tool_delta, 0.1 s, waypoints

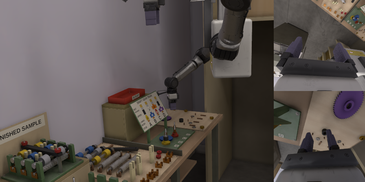R 203 636 2088, 0 100 -1, -9 1 100, 42. L 59 27 1225, 0 100 0, 17 0 98, 94. Base. Camera 756, -2 23 97, 100 7 0

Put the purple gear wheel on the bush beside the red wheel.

R525574509499501500500 L500500500 B500500500
